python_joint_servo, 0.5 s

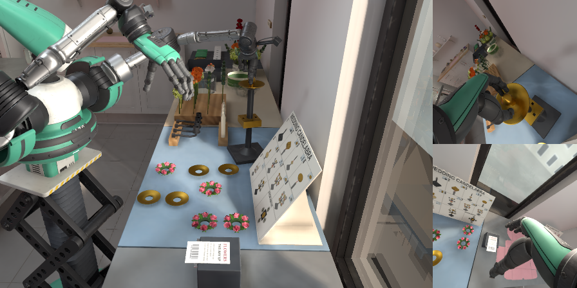R joints 126 28 -75 94 -94 103 -115, 452 -40 469, -1 0 -100, 100 0 -1, 96, tips 15 -12 123, 21 106 124, 4 106 125, -13 107 122, -28 104 102. L joints 132 50 -123 62 74 -108 100, 524 526 344, 0 3 -100, 21 -98 -3, 38, tips 15 -20 124, 24 -74 125, 6 -74 125, -10 -40 66, -21 -39 59. Torso joints 294. Base. Camera 835 -762 743, -30 84 -46, 94 34 1
right.servo_j([2.193, 0.489, -1.312, 1.641, -1.639, 1.791, -2.009])
right.gripper.move(0.096)
right.move_thumb(0.015, -0.012, 0.123)
right.move_index(0.021, 0.106, 0.124)
right.move_middle(0.004, 0.106, 0.125)
right.move_ring(-0.013, 0.107, 0.122)
right.move_little(-0.028, 0.104, 0.102)
left.servo_j([2.300, 0.864, -2.155, 1.084, 1.284, -1.883, 1.753])
left.gripper.move(0.038)
left.move_thumb(0.015, -0.020, 0.124)
left.move_index(0.024, -0.074, 0.125)
left.move_middle(0.006, -0.074, 0.125)
left.move_ring(-0.010, -0.040, 0.066)
left.move_little(-0.021, -0.039, 0.059)
torso.move(0.294)
base.move(0.000, 0.000, 0.000)

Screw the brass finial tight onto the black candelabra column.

right.servo_j([2.193, 0.489, -1.312, 1.642, -1.639, 1.792, -2.008])
left.servo_j([2.304, 0.874, -2.154, 1.097, 1.279, -1.874, 1.743])
left.gripper.move(0.028)
left.move_thumb(0.015, -0.025, 0.124)
left.move_index(0.024, -0.069, 0.125)
left.move_middle(0.006, -0.070, 0.125)
left.move_little(-0.021, -0.039, 0.060)
